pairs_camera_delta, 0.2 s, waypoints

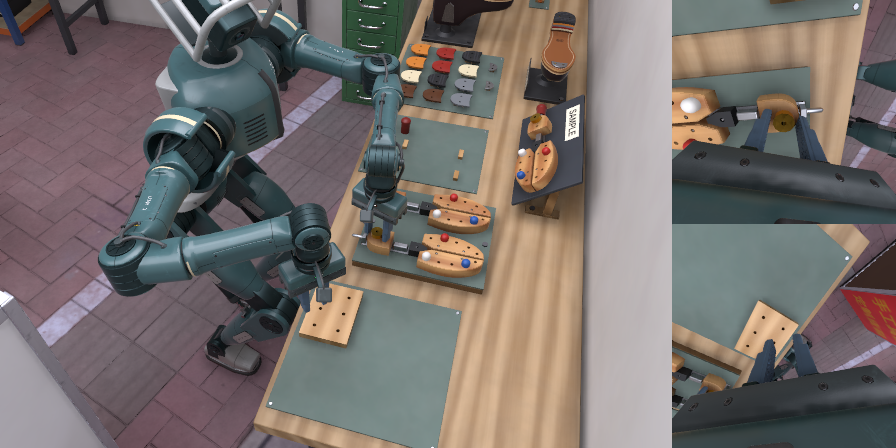R -41 145 1122, 1 67 74, -88 36 -32, 26. L 92 17 1331, 1 67 74, -82 -42 39, 35. Base. Camera 1058, -1 -67 -74

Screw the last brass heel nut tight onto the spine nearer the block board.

L: position x=+0 y=+0 z=+0 rotation rx=-0.2 ry=-20.2 rz=-22.2
